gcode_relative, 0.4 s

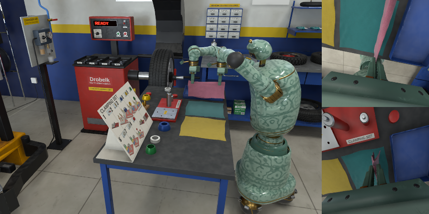R 599 6 175, 0 0 -100, -3 -100 0, 9. L 411 13 173, 0 0 -100, -4 -100 0, 2. Base. Camera 539 1658 723, 16 -90 -41, -99 -17 -1

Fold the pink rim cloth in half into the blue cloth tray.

T1 G91 G1 X0.0 Y0.0 Z0.0 A0.0 B0.0 C0.0 S4.4
T2 G91 G1 X0.0 Y0.0 Z0.0 A0.0 B0.0 C0.0 S4.9
M100 (base) -1.1 -68.0 0.1
